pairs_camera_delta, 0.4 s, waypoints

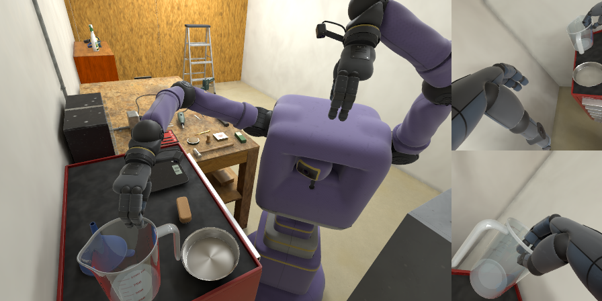R -181 141 470, -5 100 3, -2 3 -100, 0, tips 17 33 105, 26 46 106, 7 46 106. L 233 -99 492, -5 84 55, 29 -51 81, 83, tips 17 11 104, 26 -92 107, 7 -92 107. Camera 589, 6 -84 -55

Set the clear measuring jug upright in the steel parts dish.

R: position x=+115 y=-50 z=+68 rotation rx=+1.1 ry=-19.3 rz=-12.1 thumb thumb_x=+4 thumb_y=+26 thumb_z=-13 index index_x=+0 index_y=-19 index_z=-11 middle middle_x=+0 middle_y=-10 middle_z=-5 | L: position x=+0 y=+0 z=+0 rotation rx=-0.1 ry=+0.0 rz=+0.1
